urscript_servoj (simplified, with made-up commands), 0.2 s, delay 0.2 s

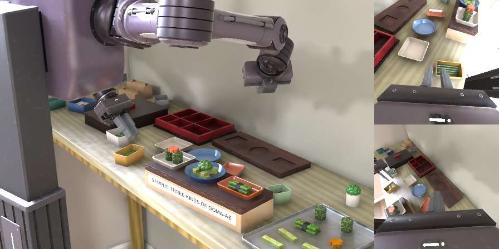R joints 68 123 -82 131 -30 29 -114, 375 -347 265, 53 55 -64, 72 -70 0, 0. L joints 75 64 -122 126 -17 -2 -129, 298 58 68, 4 -70 -71, -99 -11 6, 19. Torso joints 822. Base. Camera -832 -1171 733, 70 62 -36, 66 -75 -3
right: servoj([1.1881, 2.1459, -1.4288, 2.2844, -0.5226, 0.4998, -1.9959])
right: rq_move(255)
left: servoj([1.3099, 1.1126, -2.1355, 2.2046, -0.3048, -0.0373, -2.2584])
left: rq_move(211)
set_torso([0.822])
set_base([0.000, 0.000, 0.0000])

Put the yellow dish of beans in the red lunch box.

right: servoj([1.1883, 2.1475, -1.4292, 2.2854, -0.5222, 0.5003, -1.9963])
left: servoj([1.2334, 1.0023, -2.1295, 2.1265, -0.2380, -0.0745, -2.2609])
set_base([0.000, 0.000, -0.0003])
